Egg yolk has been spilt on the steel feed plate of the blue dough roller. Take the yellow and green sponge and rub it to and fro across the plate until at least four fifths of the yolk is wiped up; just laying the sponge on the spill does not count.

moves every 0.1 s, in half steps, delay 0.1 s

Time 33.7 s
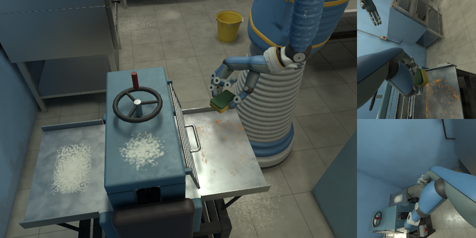C549 R432595568516547413408539504154t526483696i537667699m507668700r478668694e547508661 L541691442456584469567507426052t526466698i542388700m511387700r481435604e585528440

hold
hold
L504496501
hold
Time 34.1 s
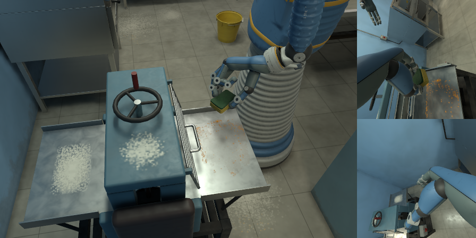C549 R432595568516547413408539504154t526483696i537667699m507668700r478668694e547508661 L542691442456584469567507426052t526466698i542388700m511387700r481435604e585527440

hold
L503496504
hold
hold
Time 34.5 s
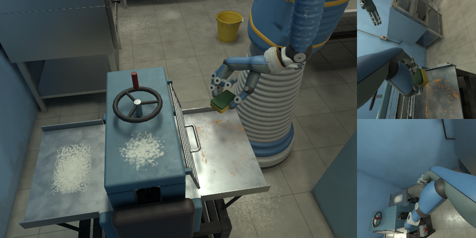C549 R432595568516547413408539504154t526483696i537667699m507668700r478668694e547508661 L542691442456584469567507426052t526466698i542388700m511387700r481435604e585528440

L490466502500496500500e506472519
L475436499500494500500e516442542
L461402498500490500500e526412568
L453384499500488498500e533400585
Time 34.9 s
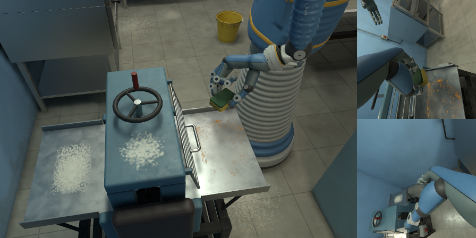C549 R432595568516547413408539504154t526483696i537667699m507668700r478668694e547508661 L540687442456584468568508427052t526466698i542388700m511387700r481435604e587524442

L449374498498488500500
L446370496498488500500
L448370496498488500500
L446372494500486502500
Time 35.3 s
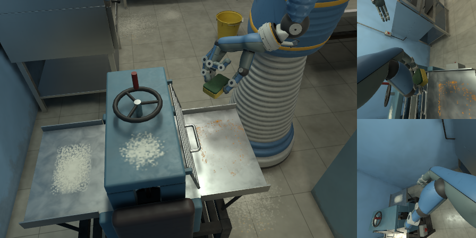C549 R432595568517547413408539503154t526483696i537667699m507668700r478668694e547508661 L531665441460584465573507432052t526466698i542388700m511387700r481435604e597502461

L442374495500486502500
L434376497498488502500
L426380496498488502500
L418386498499488504500
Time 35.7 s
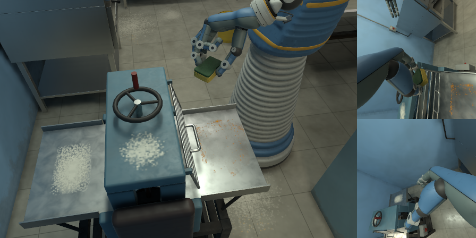C549 R432595568517547413408539503154t526483696i537667699m507668700r478668694e547508661 L520644440463584462578506438052t526466698i542388700m511387700r481435604e607490476

L408396498499488504500
L400406500499488504500
L388420500499488504500
L382432499499488504500
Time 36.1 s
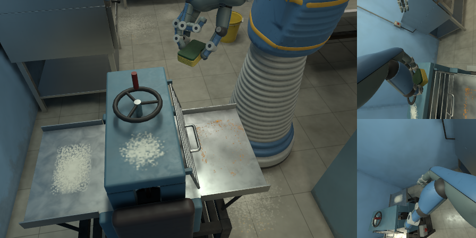C549 R432595568516547413408539504154t526483696i537667699m507668700r478668694e547508661 L507630439465584459582506444052t526466698i542388700m511387700r481435604e610487482

L374448501499488504500
L370462502499488504500
L366474504499490504500
L366484504499490506500
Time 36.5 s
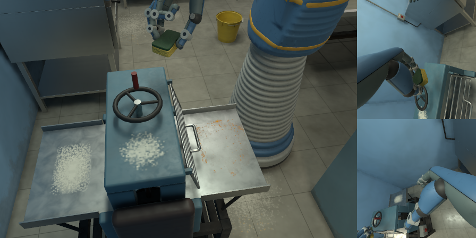C549 R432595568516547413408539504154t526483696i537667699m507668700r478668694e547508661 L483620438470584456587505451052t526466698i542388700m511387700r481435604e601490484

L366488504499490506500e403554493
L368494502499490506500e394560501
L371512499499490506500e384570511
L382534493499490504500e377582516
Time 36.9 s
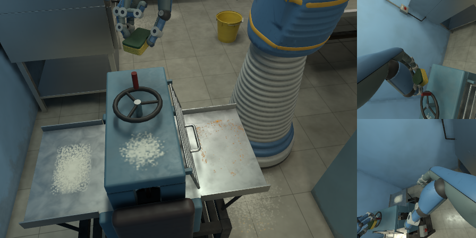C549 R432595568516547413408539504154t526483696i537667699m507668700r478668694e548508661 L463619438473584454590506457052t526466698i542388700m511387700r481435604e591495483

L412562487499490504500e389584508
L441580481499492504500e394584521
L467596476499492506500e395588537
L480610471499492506500e385600566
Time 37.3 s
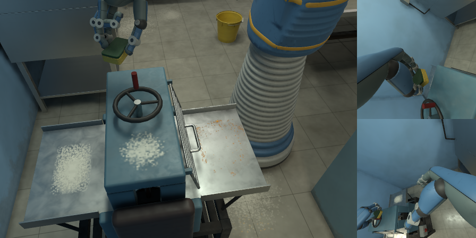C549 R432596568516547413408539504154t526483696i537667699m507668700r478668694e548508661 L447628436477585452593505464052t526466698i542388700m511387700r481435604e575506486

L486618472497492505500e385610568
L489618474e396612551
L492600479496498503500e416600531
L497578484e438582516
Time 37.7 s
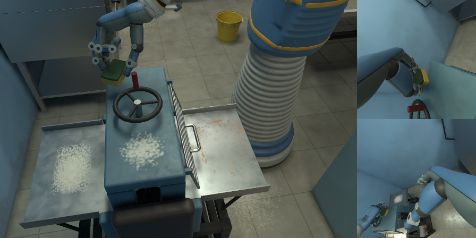C549 R432595568516547413408539504154t526483696i537667699m507668700r478668694e548507661 L443649431478585452595507469052t526466698i542388700m511387700r481435604e557523496

R504496501 L502548489e458560506
Le473542499
L506508499
hold
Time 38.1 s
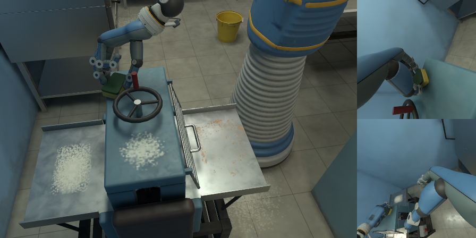C549 R432595568516547413408539504154t526483696i537667699m507668700r478668694e548507661 L442657429477584451595508468052t526466698i542388700m511387700r481435604e553528498

hold
hold
hold
hold
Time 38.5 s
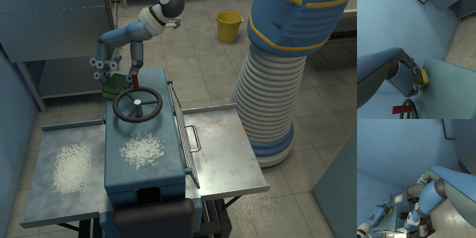C549 R432595568516547413408539504154t526483696i537667699m507668700r478668694e548508661 L442658429477584451595508468052t526466698i542388700m511387700r481435604e552529498

L505498503
L507500503
hold
L505500503500500498500
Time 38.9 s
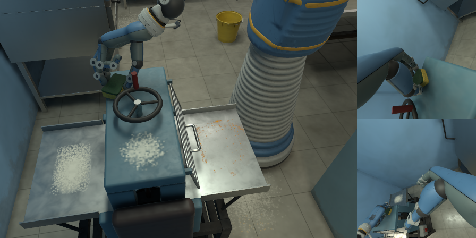C549 R432595568516547413408539504154t526483696i537667699m507668700r478668694e548508661 L442658429477584451595508468052t526466698i542388700m511387700r481435604e552529498

hold
hold
hold
L505500503i500501500
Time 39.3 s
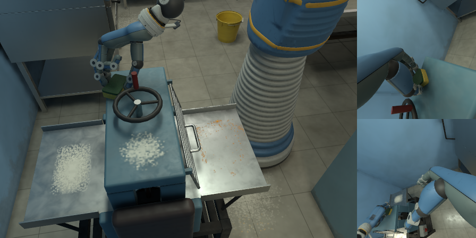C549 R432595568516547413408539504154t526483696i537667699m507668700r478668694e548508661 L442658429478584451595507468052t526466698i542388700m511387700r481435604e552529498

L505502503t500503500i500495500m500495500r500500501
Lt500514500i500484500m500484500
Lt500521500i500478500m500478500r500500502
Lt501519500i500481500m500482500
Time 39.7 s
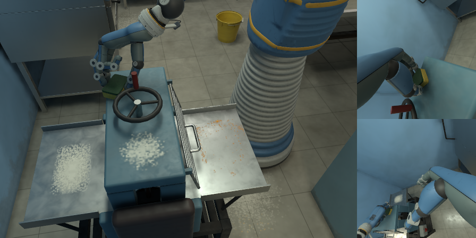C549 R432595568516547413408539504154t526483696i537667699m507668700r478668694e548508661 L442659429477584451595507468071t526473698i542377700m511376700r481435605e552530498

Lt500511500
hold
L503494505
L507478513
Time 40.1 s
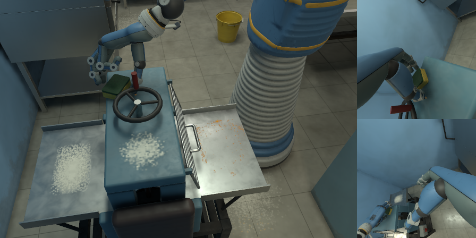C549 R432595568516547413408539504154t526483696i537667699m507668700r478668694e548508661 L442659429477584451595507468100t526488698i542363700m511363700r481435606e552530498

L513458524
L519432535
L525412546
L536402550
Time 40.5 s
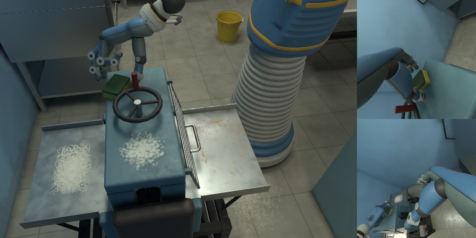C549 R432595568517547413408539503154t526483696i537667699m507668700r478668694e548508661 L443654431477584451595507468100t526489698i542363700m511363700r481435606e555525501

L546398548e560426504
L559402539e567424497
L568406533502500498500e575424487
L575410526e583424477
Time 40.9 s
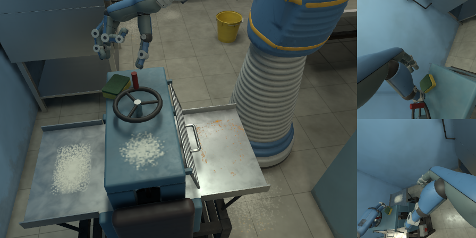C549 R432595568517547413408539503154t526483696i537667699m507668700r478668694e548507661 L450637438476583450595508468100t526489698i542363700m511363700r481435606e565512507

L580414523e589428468
L575422518
L566436515
L545460511
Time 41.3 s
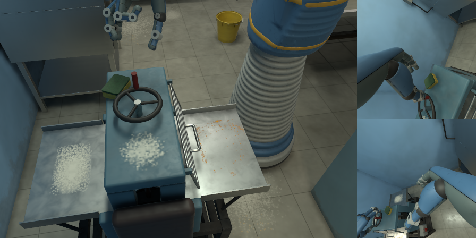C549 R432595568517547413408539503154t526483696i537667699m507668700r478668694e548508661 L462622442476583450595508468100t526489698i542363700m511363700r481435606e580499509

L524482509
L509496504
hold
hold
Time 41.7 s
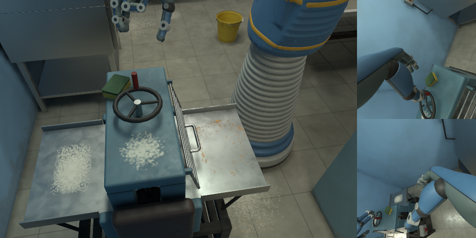C549 R432595568516547413408539504154t526483696i537667699m507668700r478668694e547508661 L467617443477584450595507468100t526489698i542363700m511363700r481435606e587494506

hold
hold
hold
L505496503
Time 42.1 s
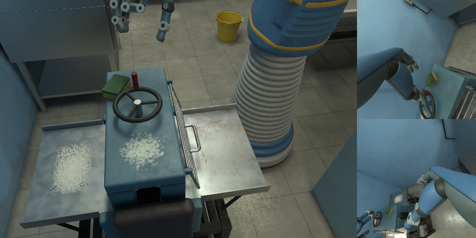C549 R432595568516547413408539504154t526483696i537667699m507668700r478668694e548508661 L467617443478584451595507469100t526489698i542363700m511363700r481435606e588493504

hold
hold
hold
hold
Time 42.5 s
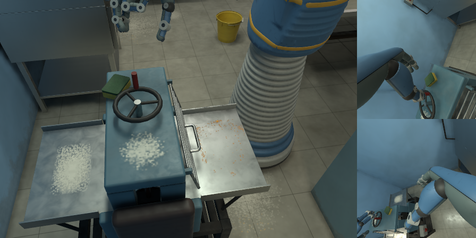C549 R432595568516547413408539504154t526483696i537667699m507668700r478668694e548508661 L467617443477584451595507469100t526489698i542363700m511363700r481435606e588493504

hold
hold
hold
hold
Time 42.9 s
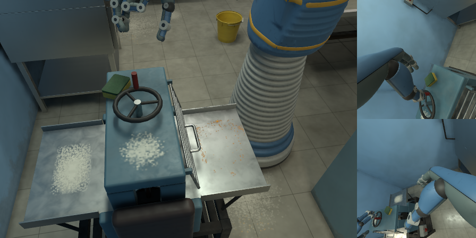C549 R432595568516547413408539504154t526483696i537667699m507668700r478668694e548508661 L467617443477584451595507469100t526489698i542363700m511363700r481435606e588493504

hold
hold
hold
hold
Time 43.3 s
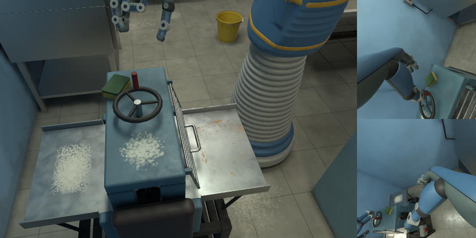C549 R432595568516547413408539504154t526483696i537667699m507668700r478668694e548508661 L467617443477584451595507469100t526489698i542363700m511363700r481435606e588493504

hold
hold
hold
hold
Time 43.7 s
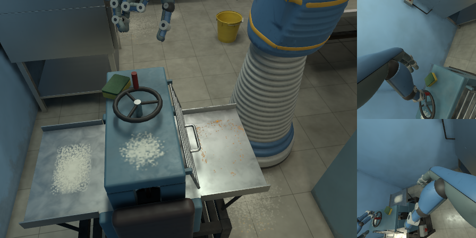C549 R432595568516547413408539504154t526483696i537667699m507668700r478668694e548508661 L467617443477584451595507469100t526489698i542363700m511363700r481435606e588493504

hold
hold
hold
hold
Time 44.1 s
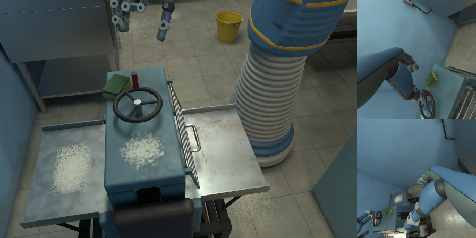C549 R432595568516547413408539504154t526483696i537667699m507668700r478668694e548508661 L467617443477584451595507469100t526489698i542363700m511363700r481435606e588493504

done
